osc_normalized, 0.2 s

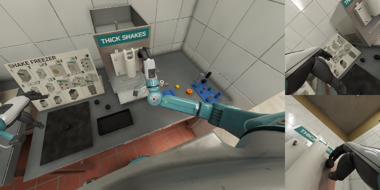R 571 -180 1024, 100 0 0, 0 -15 99, 38, tips -2 19 122, 24 71 125, 6 72 125. L 449 279 968, 30 -5 -95, -94 16 -31, 96, tips 15 12 123, 21 -106 124, 4 -106 125. Base. Camera 139 -26 1343, 53 -20 -82, -35 -94 0

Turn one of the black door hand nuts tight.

[0.001, -0.004, 0.003, -0.582, 0.003, -0.004, 0.24, 0.125, 0.025, 0.022, 0.000, 0.000, 0.000, 0.000, 0.000, 0.000, 0.000, 0.000, 0.000, 0.000, 0.000, 0.000, -1.00, 0.000, 0.000, 0.000, 0.000, 0.000, 0.000, 0.000, 0.000, 0.000, 0.000, 0.000, 0.000]
